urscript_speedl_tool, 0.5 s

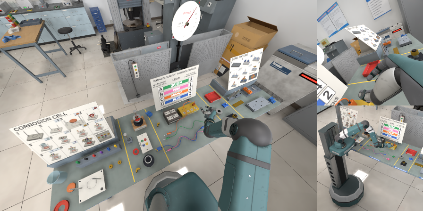R 368 710 473, -32 36 88, 94 -1 34, 16, tips 16 25 124, 15 68 125, 6 43 74. Base. Head 65 55. Camera 848, 0 82 57, 100 0 0

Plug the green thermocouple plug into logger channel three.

speedl(in_tool([0.000, 0.000, 0.000, 0.00, 0.00, 0.00]), a=5)
rq_move(213)
set_thumb([0.000, 0.000, 0.000])
set_index([0.000, 0.000, 0.000])
set_middle([0.000, 0.000, 0.000])
set_base([0.111, 0.000, 0.000])
set_head([0.00, 0.00])
